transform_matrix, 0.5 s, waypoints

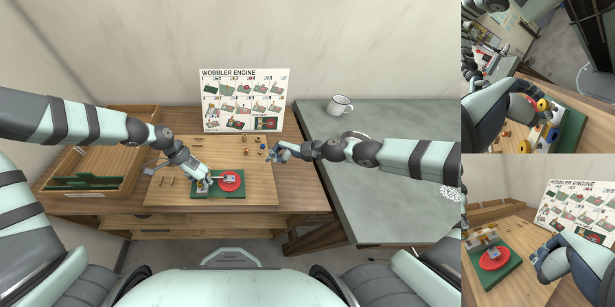R 443 -139 140, -25 68 -69, 94 35 0, 0, tips 18 37 68, 14 41 105, 5 37 62, -9 34 56. L 365 106 115, -1 1 -100, 38 93 1, 29, tips 13 -18 105, 21 -60 105, 6 -61 106, -9 -34 53. Base. Head 0 53. Camera 129 -1 595, 60 0 -80, 0 -100 0
right matrix: -0.243 0.936 -0.254 0.443 0.648 0.352 0.675 -0.139 0.721 -0.001 -0.693 0.140; gripper: 0.000; thumb: 0.018 0.037 0.068; index: 0.014 0.041 0.105; middle: 0.005 0.037 0.062; ring: -0.009 0.034 0.056
left matrix: -0.926 0.377 -0.008 0.365 0.377 0.926 0.013 0.106 0.013 0.009 -1.000 0.115; gripper: 0.029; thumb: 0.013 -0.018 0.105; index: 0.021 -0.060 0.105; middle: 0.006 -0.061 0.106; ring: -0.009 -0.034 0.053
base: 0.000 0.000 0.000
head: -0.001 0.919

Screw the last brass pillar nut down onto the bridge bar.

right matrix: -0.247 0.935 -0.254 0.444 0.650 0.355 0.672 -0.139 0.719 0.001 -0.695 0.140; thumb: 0.018 0.037 0.067; middle: 0.005 0.036 0.063; ring: -0.009 0.034 0.055
left matrix: -0.831 -0.556 -0.011 0.365 -0.556 0.831 -0.006 0.104 0.013 0.001 -1.000 0.115; gripper: 0.004; thumb: 0.012 -0.027 0.105; index: 0.020 -0.051 0.105; middle: 0.006 -0.056 0.105; ring: -0.008 -0.034 0.055
